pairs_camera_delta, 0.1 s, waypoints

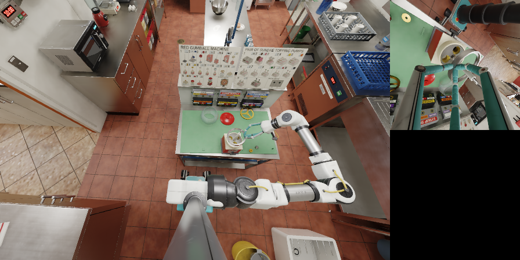R 357 37 918, -50 34 80, -87 -23 -45, 3, tips 0 -12 199, 6 3 200, -3 3 200. Base. Camera 2026, -1 -40 -92

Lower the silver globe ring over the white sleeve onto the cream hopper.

position x=+1 y=+19 z=+43 rotation rx=+0.2 ry=+0.1 rz=+0.1 grip=-3 thumb thumb_x=+0 thumb_y=+7 thumb_z=-2 index index_x=-10 index_y=-6 index_z=-5 middle middle_x=+9 middle_y=-7 middle_z=-4 | base forward=+0 left=+0 turn_left=+0.0
